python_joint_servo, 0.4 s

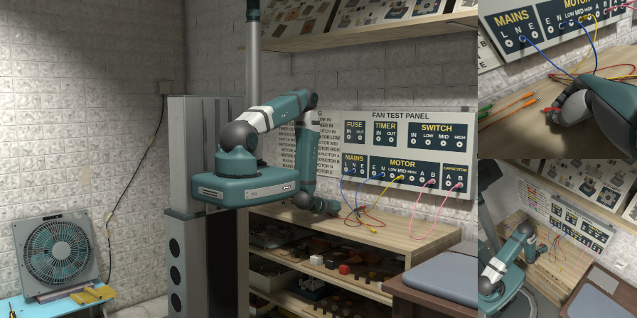R joints -95 64 121 -70 70, -22 540 10, -62 60 -51, 69 72 0, 1, tips 17 34 124, 16 56 125, 6 44 69. Torso joints 660. Base. Camera 1015 -828 457, -75 65 -14, 66 75 -1
arm.servo_j([-1.654, 1.111, 2.107, -1.229, 1.222])
arm.gripper.move(0.001)
arm.move_thumb(0.017, 0.034, 0.124)
arm.move_index(0.016, 0.056, 0.125)
arm.move_middle(0.006, 0.044, 0.069)
torso.move(0.660)
base.move(0.000, 0.000, 0.000)

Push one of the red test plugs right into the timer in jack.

arm.servo_j([-1.648, 1.078, 2.138, -1.226, 1.219])
arm.gripper.move(0.000)
arm.move_thumb(0.017, 0.048, 0.120)
arm.move_index(0.018, 0.044, 0.121)
arm.move_middle(0.007, 0.044, 0.064)
